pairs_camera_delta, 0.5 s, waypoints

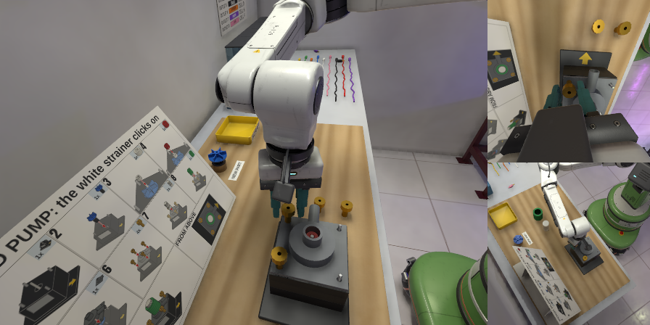R 82 84 450, 10 77 63, 99 -5 -10, 33. Base. Camera 494, -10 -77 -63

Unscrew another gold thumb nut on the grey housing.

position x=+0 y=+0 z=+0 rotation rx=+6.2 ry=+49.5 rz=+40.4 | base forward=+0 left=+0 turn_left=+0.0
